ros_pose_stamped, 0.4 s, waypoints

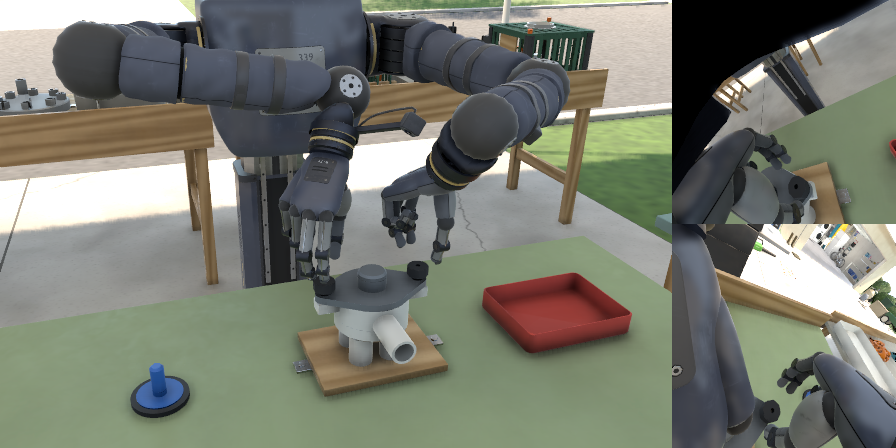R 513 -47 165, 0 0 -100, 81 -59 0, 47, tips 15 16 124, 23 78 125, 6 78 125, -10 40 66, -22 39 59. L 506 89 166, -1 0 -100, 95 31 -1, 47, tips 15 -16 124, 24 -77 125, 6 -78 125, -10 -40 66, -21 -39 60. Base. Camera 1221 -243 558, -87 26 -42, 28 96 0
right_pose: {position: {x: 0.5130, y: -0.0468, z: 0.1653}, orientation: {x: -0.891, y: -0.454, z: 0.002, w: 0.000}}
right_gripper: {position: 0.0465}
right_thumb: {thumb_x: 0.0151, thumb_y: 0.0163, thumb_z: 0.1242}
right_index: {index_x: 0.0234, index_y: 0.0780, index_z: 0.1253}
right_middle: {middle_x: 0.0060, middle_y: 0.0777, middle_z: 0.1251}
right_ring: {ring_x: -0.0102, ring_y: 0.0400, ring_z: 0.0662}
right_little: {little_x: -0.0215, little_y: 0.0390, little_z: 0.0593}
left_pose: {position: {x: 0.5062, y: 0.0892, z: 0.1662}, orientation: {x: -0.586, y: -0.810, z: 0.002, w: 0.002}}
left_gripper: {position: 0.0470}
left_thumb: {thumb_x: 0.0150, thumb_y: -0.0156, thumb_z: 0.1244}
left_index: {index_x: 0.0237, index_y: -0.0773, index_z: 0.1254}
left_middle: {middle_x: 0.0059, middle_y: -0.0779, middle_z: 0.1253}
left_ring: {ring_x: -0.0102, ring_y: -0.0402, ring_z: 0.0665}
left_little: {little_x: -0.0213, little_y: -0.0390, little_z: 0.0600}
base: {forward: 0.0000, left: 0.0000, turn_left: 0.000}

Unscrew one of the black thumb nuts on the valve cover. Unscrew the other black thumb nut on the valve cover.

right_pose: {position: {x: 0.5125, y: -0.0479, z: 0.1633}, orientation: {x: -0.891, y: -0.454, z: 0.002, w: 0.001}}
right_gripper: {position: 0.0454}
right_thumb: {thumb_x: 0.0152, thumb_y: 0.0192, thumb_z: 0.1242}
right_index: {index_x: 0.0234, index_y: 0.0755, index_z: 0.1253}
right_middle: {middle_x: 0.0060, middle_y: 0.0752, middle_z: 0.1251}
right_ring: {ring_x: -0.0102, ring_y: 0.0400, ring_z: 0.0664}
right_little: {little_x: -0.0215, little_y: 0.0390, little_z: 0.0591}
left_pose: {position: {x: 0.5062, y: 0.0880, z: 0.1636}, orientation: {x: -0.586, y: -0.810, z: 0.002, w: 0.002}}
left_gripper: {position: 0.0459}
left_thumb: {thumb_x: 0.0151, thumb_y: -0.0180, thumb_z: 0.1244}
left_index: {index_x: 0.0237, index_y: -0.0749, index_z: 0.1254}
left_middle: {middle_x: 0.0059, middle_y: -0.0755, middle_z: 0.1254}
left_ring: {ring_x: -0.0102, ring_y: -0.0402, ring_z: 0.0666}
left_little: {little_x: -0.0210, little_y: -0.0391, little_z: 0.0601}
base: {forward: -0.0001, left: 0.0000, turn_left: 0.000}
